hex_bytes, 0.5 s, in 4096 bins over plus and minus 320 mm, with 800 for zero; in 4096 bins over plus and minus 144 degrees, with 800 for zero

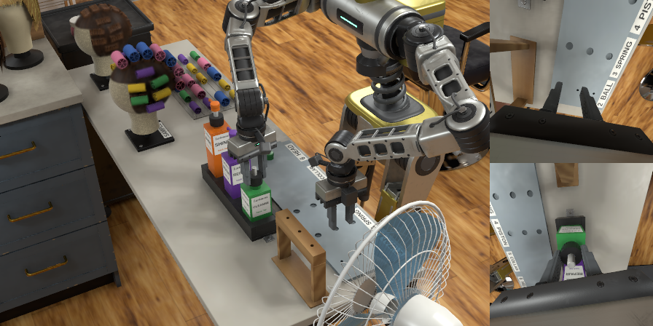R -46 1041 1450, 0 100 1, -82 0 -57, 36. L 153 1103 1336, 0 100 0, 90 0 44, 35. Base. Camera 1979, -4 57 82, 100 7 0

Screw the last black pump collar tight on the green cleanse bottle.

8017FE803801807B80B96800800800800800800AEE800800800
